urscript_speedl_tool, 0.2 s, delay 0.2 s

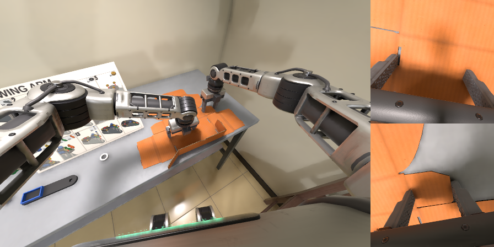R 130 478 485, -6 100 -2, 91 6 42, 62. L -18 476 331, -10 96 25, 92 0 39, 109. Base. Head -8 52. Camera 493, 0 78 62, 100 0 0

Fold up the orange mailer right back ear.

speedl(in_tool([0.000, -0.045, -0.080, 0.00, 0.00, 0.00]), a=5) # right
rq_move(114) # right
speedl(in_tool([0.000, 0.000, 0.000, 0.00, 0.00, 0.00]), a=5) # left
rq_move(0) # left
set_base([0.000, 0.000, 0.00])
set_head([0.00, 0.00])
